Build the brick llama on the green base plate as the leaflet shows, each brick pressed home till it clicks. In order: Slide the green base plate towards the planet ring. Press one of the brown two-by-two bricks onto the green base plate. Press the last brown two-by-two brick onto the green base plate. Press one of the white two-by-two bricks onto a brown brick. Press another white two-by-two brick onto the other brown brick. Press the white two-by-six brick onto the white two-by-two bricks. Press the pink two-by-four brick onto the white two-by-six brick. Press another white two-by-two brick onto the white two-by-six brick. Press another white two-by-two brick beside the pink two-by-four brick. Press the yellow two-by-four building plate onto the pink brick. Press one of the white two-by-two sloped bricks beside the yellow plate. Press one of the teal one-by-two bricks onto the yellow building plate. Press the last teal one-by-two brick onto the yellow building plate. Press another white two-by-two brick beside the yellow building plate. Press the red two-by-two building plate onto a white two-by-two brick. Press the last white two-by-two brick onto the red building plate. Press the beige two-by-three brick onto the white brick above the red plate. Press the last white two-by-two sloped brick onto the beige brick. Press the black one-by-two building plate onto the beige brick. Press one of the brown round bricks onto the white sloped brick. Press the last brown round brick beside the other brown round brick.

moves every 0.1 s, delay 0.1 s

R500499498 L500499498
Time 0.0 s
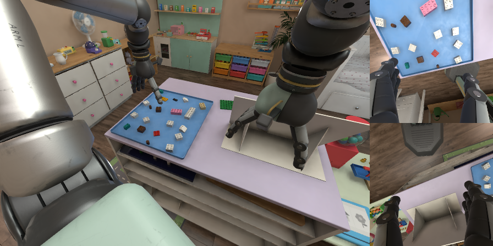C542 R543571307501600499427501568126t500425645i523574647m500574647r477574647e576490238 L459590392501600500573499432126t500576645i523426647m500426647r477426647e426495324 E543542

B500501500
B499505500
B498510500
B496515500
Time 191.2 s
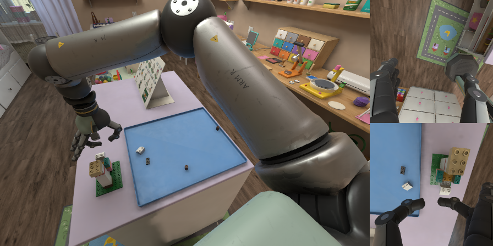C543 R429611341501600500418500443022t500479629i523598633m500519631r477600631e501519328 L331590237501600501585499552126t500576645i523426647m500426647r477426647e388495186 E468543

R530522541501481500500
R535535525501481500500i500504496r500501499
R534545510500482500500
R526549503500484500500e514528520
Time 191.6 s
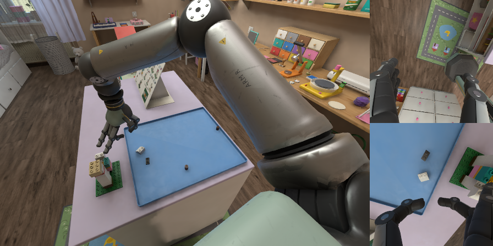C543 R441623356501600500438500422022t500479629i523601631m500519631r477602630e508521334 L331589237501600501585499552126t500576645i523426647m500426647r477426647e388495186 E468543

R515548501501487500500i500502498
R507538500501493500500r500502498e500528510
R503526499e499526508
R501512500500500501500e499514504
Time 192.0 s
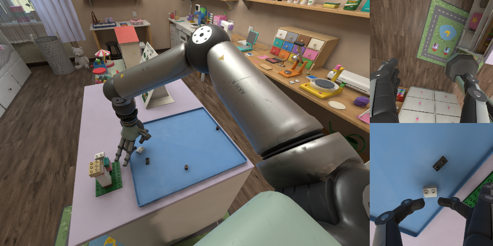C543 R447642356501600500451501413023t500479629i523600632m500519631r477601631e512533341 L331590237501600501585499552126t500576645i523426647m500426647r477426647e388495186 E468543

Re499505501
R502499500
hold
hold
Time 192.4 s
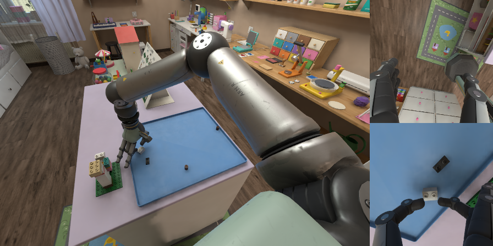C543 R447644356500600500451500413023t500479629i523599632m500519631r477601631e512536342 L331590237501600501585499552126t500576645i523426647m500426647r477426647e387495186 E468543

R502500500
R503500500
R503501499500499500500
R503501499
R502503500
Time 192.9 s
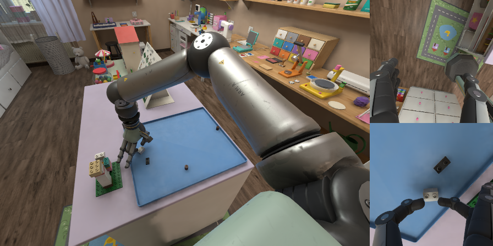C543 R447644356500600500451500413023t500479629i523599632m500519631r477601631e513536343 L331590237501600501585499552126t500576645i523426647m500426647r477426647e388495186 E468543

R501505500
R501504499
hold
hold
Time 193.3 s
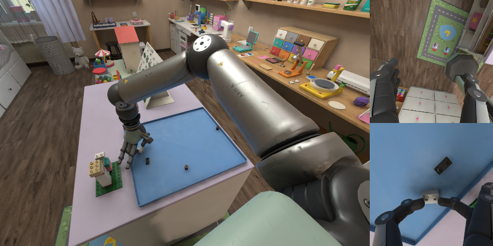C543 R448646356500600500452500413023t500479629i523599632m500519631r477601631e513537343 L331590237501600501585499552126t500576645i523426647m500426647r477426647e388495186 E468543

hold
R501500500t500504500m500496500r500502498
Rt500505500m500495500
Rt500505500m500495500
Rt500500499m500499499
Rt500502498i500502498m500495497r500501499
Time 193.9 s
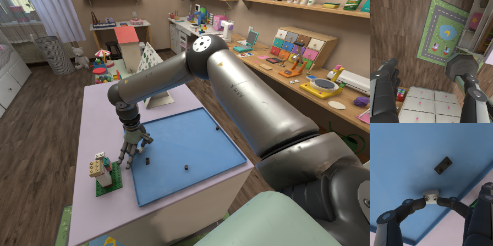C543 R447646356500600500452500413018t500481630i523599632m500517632r477600631e513538343 L331590237501600501585499552126t500576645i523426647m500426647r477426647e388495186 E468543

Rt500504497i500499501m500491495r500498502
R502496500t500506496i500495504m500489494r500495504
R502491500i500494505r500493505
R501483499t500507497i500493505r500493505
R500477497500499500500i500494504r500493505
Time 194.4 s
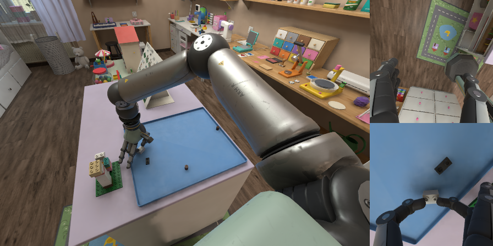C543 R448644356500600500451500413019t500480629i523594636m500517631r477594636e514535343 L331590237501600501585499552126t500576645i523426647m500426647r477426647e388495186 E468543

R497471494500490500500r500493504
R495470490500479500500t500507496i500495503m500489495r500493504
R493471487500472500500i500495503r500495503
R492475485500468500500i500495503r500494503e491477486
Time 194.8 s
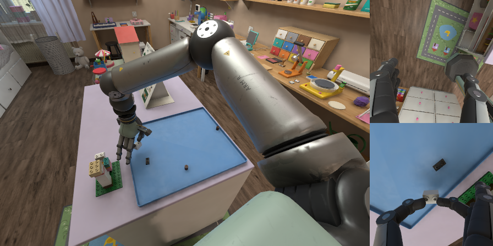C543 R446633354500600500466500406018t500481629i523589640m500517631r477586641e514529341 L331590237501600501585499552126t500576645i523426647m500426647r477426647e387495186 E468543

R492478484500467500500
R492480484500467500500i500497502
R492482485500466500500r500496502
R492482485500466500500
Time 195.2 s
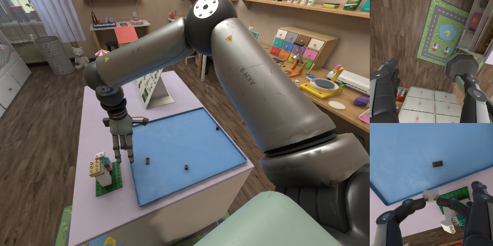C543 R441622347500600500522500402018t500480629i523584643m500517631r477581644e510517334 L331590237501600501585499552126t500576645i523426647m500426647r477426647e388495186 E468543

R492482485500467500500i500500499
R493483485500467500500
R493483485500466500500e492483483
R493483486500466501500i500496502e492482482
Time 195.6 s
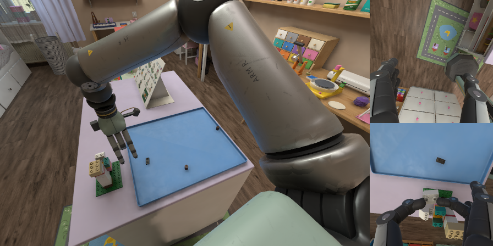C543 R438616341501600500562500421018t500480629i523582643m500517631r477578645e508512329 L331590237501600501585499552126t500576645i523426647m500426647r477426647e388495186 E468543

R492482485500467501500e493484483
R493483485500467500500
R492484484500466500500
R490484482500466500500
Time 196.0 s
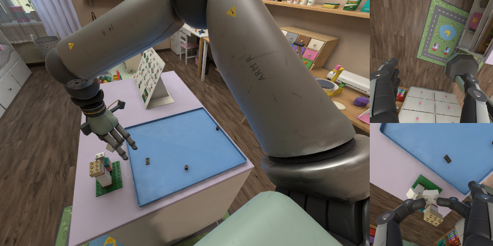C543 R434609335500600500593500462018t500480629i523579645m500517631r477578645e505505321 L331590237501600501585499552126t500576645i523426647m500426647r477426647e387495186 E468543

R489486480500467500500
R488489478500467501500
R487494477500468501500
R488501477500472500500e486503490
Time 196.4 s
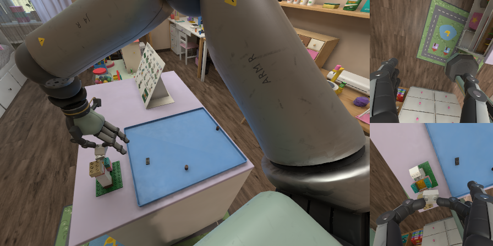C543 R428603325500600500598500519018t500480629i523579645m500517631r477578645e500499311 L331590237501600501585499552126t500576645i523426647m500426647r477426647e388495187 E468543

R490509482500483500500
R494514489500494501500
R498510495
R501503498
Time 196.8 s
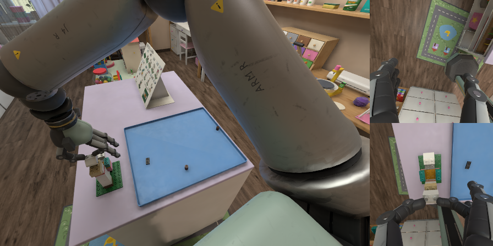C543 R424607319500600500592500540018t500480629i523579645m500517631r477578645e497502310 L331590237501600501585499552126t500576645i523426647m500426647r477426647e388495187 E468543

R502499499500500500500
hold
R501500500
R502505501
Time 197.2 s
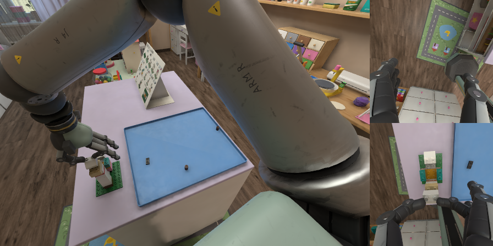C543 R424607318500600500592500540018t500480629i523579645m500517631r477578645e496502310 L331590237501600501585499552126t500576645i523426647m500426647r477426647e388495186 E468543

R502509501e497509506
R502506501e497508506
hold
hold
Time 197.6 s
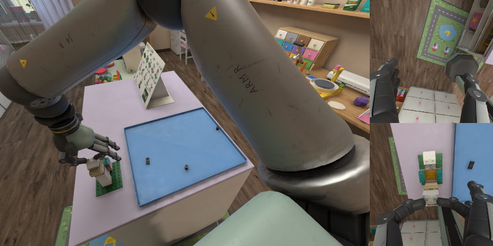C543 R424610319500600500592500540018t500480629i523579645m500517631r477578645e496504312 L331590237501600501585499552126t500576645i523426647m500426647r477426647e388495187 E468543

hold
hold
R501499501
hold
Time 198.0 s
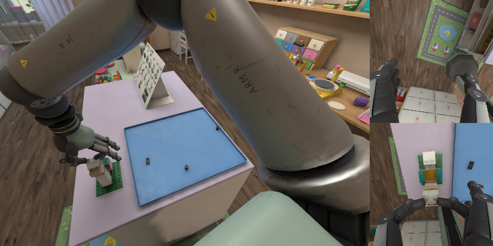C543 R424610319500600500592500540018t500480629i523579645m500517631r477578645e496504312 L331590237501600501585499552126t500576645i523426647m500426647r477426647e388495187 E468543

hold
R502501500
R502502500
R502504499
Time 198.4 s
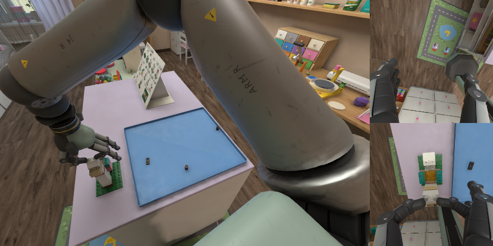C543 R424610320500600500592500540018t500480629i523579645m500517631r477578645e496504312 L331590237501600501585499552126t500576645i523426647m500426647r477426647e388495187 E468543

R502506499
R502508499
R502509499e496510506
R503510499e497512508
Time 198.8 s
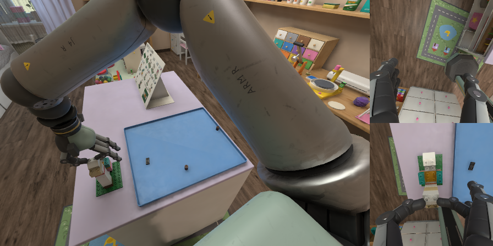C543 R424611320500600500592500540019t500480628i523579645m500517630r477578645e495505313 L331590237501600501585499552126t500576645i523426647m500426647r477426647e387495187 E468543

R503511500e496511507
R503511500
hold
hold
hold
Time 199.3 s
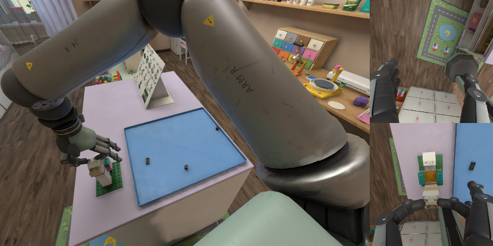C543 R423612320499600500592500540020t500480627i523579645m500518628r477578645e495507316 L331590237501600501585499552126t500576645i523426647m500426647r477426647e387495187 E468543

R502505500t500503500m500494499
R502500500t500500501m500499500
R501498500t500499500
R501497499
R502493499
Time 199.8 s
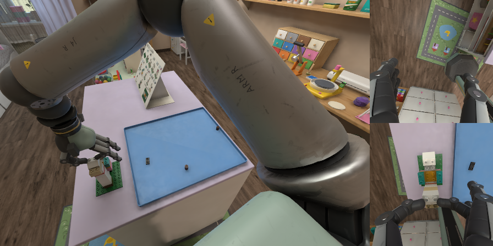C543 R424611319500600500592500540020t500479628i523579645m500517629r477578645e496506314 L331590237501600501585499552126t500576645i523426647m500426647r477426647e388495186 E468543

R503490499t500500499
R507488503500502500500t500501500i500506497m500501500r500506497
R513488508500506500500t500500501i500514492m500502501r500514492
R520494514500516500500i500517490m500502502r500517490
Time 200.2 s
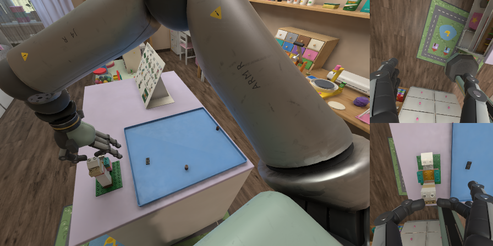C543 R426607321500600500593500536020t500480627i523584643m500518629r477583643e499504315 L332590237501600501585499552126t500576645i523426647m500426647r477426647e388495187 E468543

R526503518500525500500t500499501i500516489r500516489
R527512518500531500500i500511492m500501501r500512491
R524518516500533500500
R521523514500533500500m500501500r500505496
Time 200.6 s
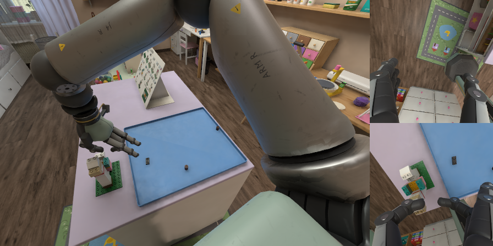C543 R437611329500600500600500492022t500479628i523599633m500519630r477600631e507507325 L331590237501600501585499552126t500576645i523426647m500426647r477426647e387495186 E468543

R518524512500533500500i500504496
R517524511500533500500
R517524511500534500500i500503497e508519516
R518525511500534500500i500504496e508519515
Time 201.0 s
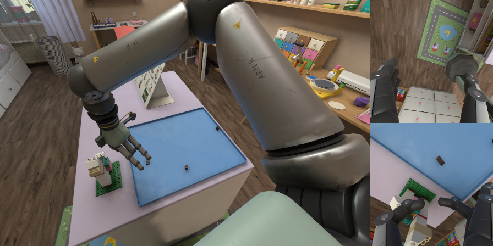C543 R444622334500600500583500445023t500479628i523599632m500520630r477603629e512515333 L331590237501600501585499552126t500576645i523426647m500426647r477426647e388495186 E468543

R518525511500534500500i500504496e509521516
R518526512500533500500e510522516
R518527512500533500500e510523515
R518529512500532500500e510524514
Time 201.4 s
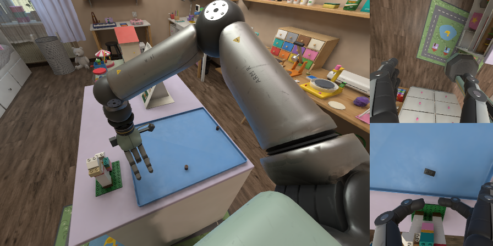C543 R451634339500600500545500411023t500479628i523599632m500520630r477603629e517525340 L331590237501600501585499552126t500576645i523426647m500426647r477426647e387495186 E468543

R518529512500528500500
R514526509500517500500
R509522505
R504512502
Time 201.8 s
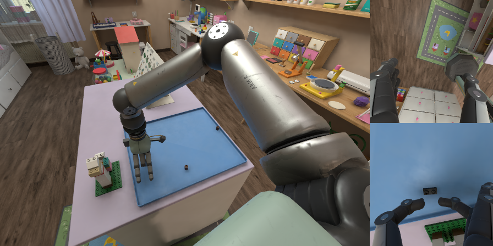C543 R457646343501600500519500402023t500479628i523599632m500520630r477603629e520534345 L331590237501600501585499552126t500576645i523426647m500426647r477426647e387495186 E468543

R502503500500500501500
hold
hold
R501500500500499500500
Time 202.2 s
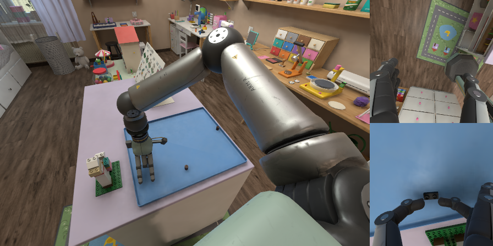C543 R457647343500600500519500402023t500479628i523599632m500520630r477603629e521534345 L331590237501600501585499552126t500576645i523426647m500426647r477426647e387495186 E468543

R501502500
R501505499500499500500
R501506499
hold
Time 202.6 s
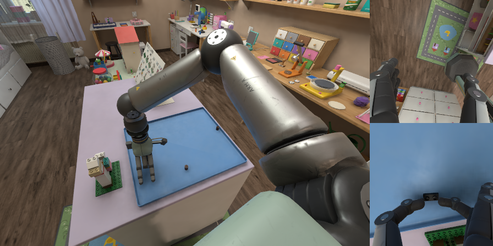C543 R457649343500600500520500402023t500479628i523599632m500520630r477603629e520535345 L331590237501600501585499552126t500576645i523426647m500426647r477426647e387495186 E468543

R502500500
hold
hold
R501501500t500501500i500504497m500498500
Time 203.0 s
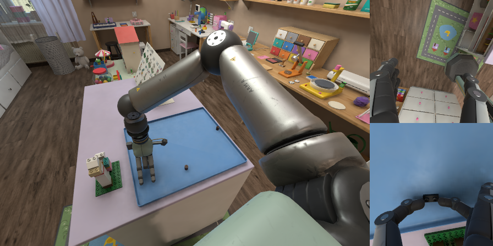C543 R457649343500600500520500402023t500479628i523599632m500520630r477603629e520536345 L331590237501600501585499552126t500576645i523426647m500426647r477426647e387495186 E468543

R502502500t500505500m500495500
hold
Rm500495500
Rt500501499i500499500m500496498
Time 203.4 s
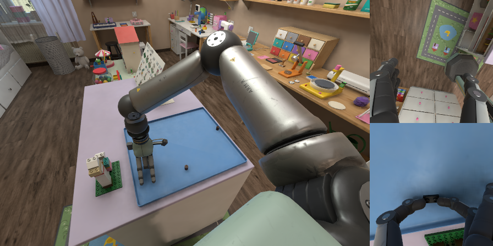C543 R458650343500600500520500402019t500481629i523602629m500518631r477603629e520536345 L331590237501600501585499552126t500576645i523426647m500426647r477426647e387495186 E468543

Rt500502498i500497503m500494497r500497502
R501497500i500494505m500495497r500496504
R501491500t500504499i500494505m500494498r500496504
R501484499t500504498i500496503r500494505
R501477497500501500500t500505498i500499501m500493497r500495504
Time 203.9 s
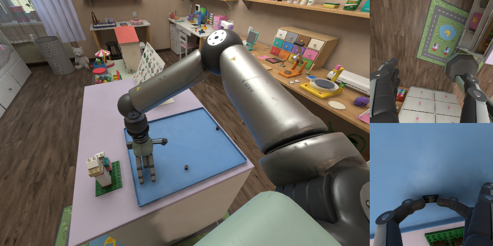C543 R458647343500600500520500402019t500480629i523594636m500517631r477599632e521534345 L331590237501600501585499552126t500576645i523426647m500426647r477426647e387495186 E468543

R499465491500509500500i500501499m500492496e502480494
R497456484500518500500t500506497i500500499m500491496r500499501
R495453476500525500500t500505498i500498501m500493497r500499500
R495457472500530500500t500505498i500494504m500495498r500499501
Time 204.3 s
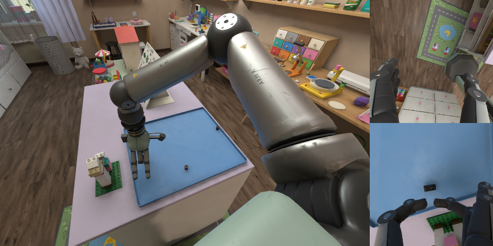C543 R457634340500600500506500400008t500484627i523593637m500510628r477592638e523527343 L331590237501600501585499552126t500576645i523426647m500426647r477426647e387495186 E468543

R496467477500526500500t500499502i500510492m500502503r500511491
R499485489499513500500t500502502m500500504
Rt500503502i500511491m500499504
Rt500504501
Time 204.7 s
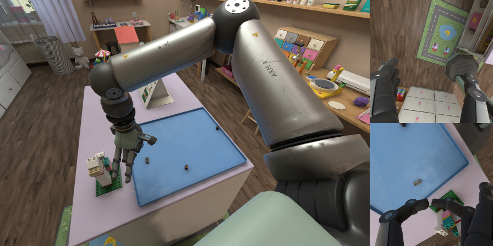C543 R455620331500600500472500404004t500487628i523599632m500508630r477601631e524522342 L331590237501600501585499552126t500576645i523426647m500426647r477426647e387495187 E468543

R502502501500499500500t500498501m500505501
R503508505500495500500t500493500m500510500
R503518510500489500500t500490501m500512500
R504528516500482500500
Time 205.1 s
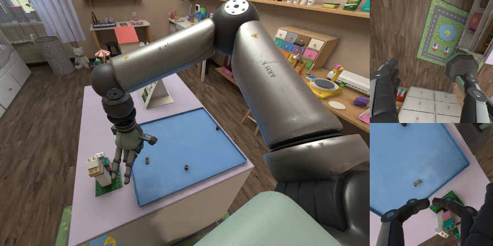C543 R455622332500600500475500403006t500487629i523602629m500511631r477603629e524523342 L331590237501600501585499552126t500576645i523426647m500426647r477426647e387495186 E468543

R505536521501476501500t500495500
R505539522501475501500
R505538519500478500500
R504530513500488500500e494515503
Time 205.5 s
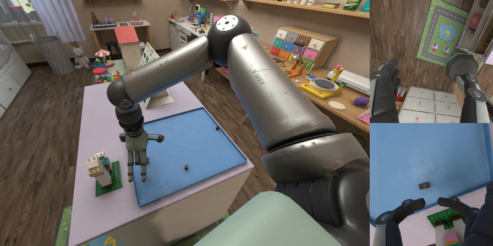C543 R456637340500600500508500400021t500480629i523602629m500519631r477603629e523530344 L331590237501600501585499552126t500576645i523426647m500426647r477426647e387495186 E468543

R502520506e494510501
R501509501
R502502500
hold
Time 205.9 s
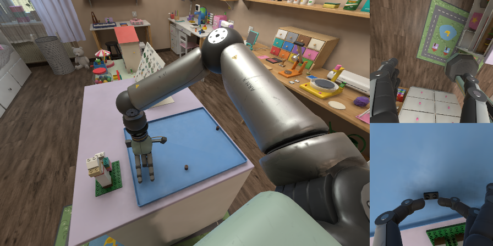C543 R457647344500600500518500402022t500479629i523602629m500519631r477603629e521535345 L331590237501600501585499552126t500576645i523426647m500426647r477426647e388495186 E468543

hold
R501501500500499501500
R500503499501498501500
R501505499
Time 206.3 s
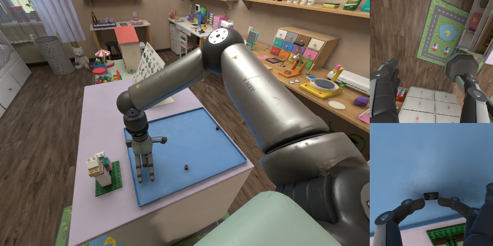C543 R457647344500600500519500402022t500479629i523602629m500519631r477603629e521535345 L331590237501600501585499552126t500576645i523426647m500426647r477426647e387495186 E468543

R501505499500499500500
R501503500
hold
hold
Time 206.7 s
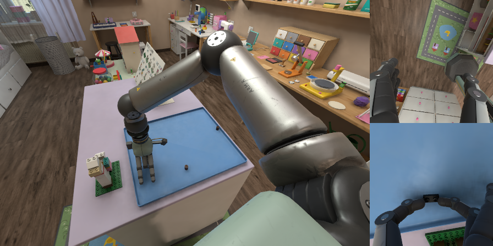C543 R457649344500600500520500402022t500479629i523602629m500519631r477603629e520536345 L331590237501600501585499552126t500576645i523426647m500426647r477426647e387495186 E468543

hold
R501500499t500505500m500496500
R501501499t500506500m500495500
Rm500495500
Rt500501499m500497498
Rt500503497i500497503m500493496r500498502
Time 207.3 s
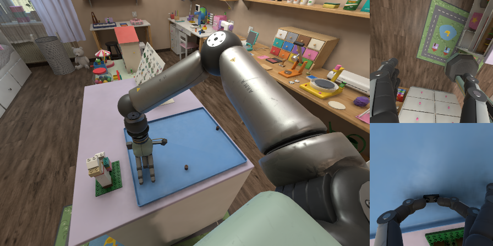C543 R457649344500600500520501402019t500481630i523602629m500518632r477603629e520536346 L331590237501600501585499552126t500576645i523426647m500426647r477426647e387495186 E468543

R501500499t500506496i500494505m500489494r500494505
R501496499i500494505r500492506
R501491499i500494505r500493506
R502484499t500507496i500494505r500494505
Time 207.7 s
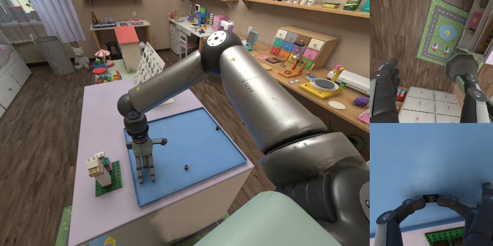C543 R457648343500600500520500402019t500481629i523597634m500517630r477596635e521536345 L331590237501600501585499552126t500576645i523426647m500426647r477426647e387495186 E468543

R501477497500501500500i500493505r500493505
R500465491500509500500i500493505r500494504
R498456484500518500500i500493504
R497454477499526500500i500493504r500496502e502478492
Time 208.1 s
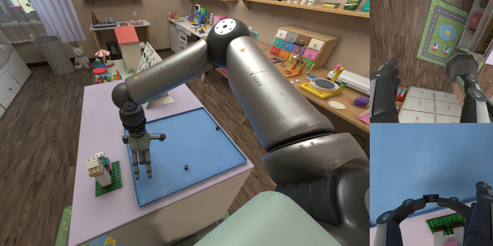C543 R457636341499600501511501401019t500481629i523590639m500517630r477589640e523530344 L331590237501600501585499552126t500576645i523426647m500426647r477426647e387495186 E468543

R495456472499531500500r500496502
R495460471499532499500i500494503r500495503
R494462472499532499500r500495503e494484491
R489465472499533500500e488477485
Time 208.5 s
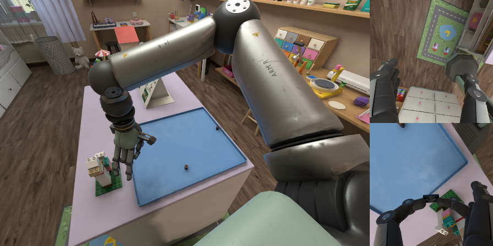C543 R454615328500600500460500408019t500481629i523582643m500517630r477584643e523520340 L331590237501600501585499552126t500576645i523426647m500426647r477426647e387495186 E468543

R482470473499533500500i500496502r500498501e481477481
R471479475499532500500e471483478
R461487478499532500500e461493477
R456496480500531500500e456504479
